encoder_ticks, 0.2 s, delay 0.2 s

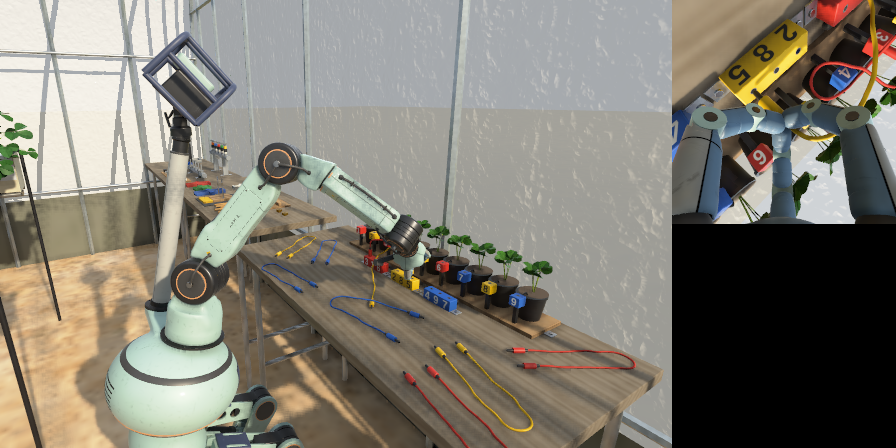R joints 38 20 95 69 64 -112, 555 -182 81, 59 50 -64, 52 37 77, 0, tips 0 -7 131, 8 2 135, -8 2 134. Torso joints 68. Base. Camera -228 -1028 561, 50 82 -30, 85 -52 -1
2484,2278,3123,2828,2777,769,0,0,-7,131,8,2,135,-8,2,134,68,0,0,2048

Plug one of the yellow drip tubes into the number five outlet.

2479,2289,3116,2834,2772,765,18,0,8,118,-20,-11,105,19,-11,106,68,0,0,2048
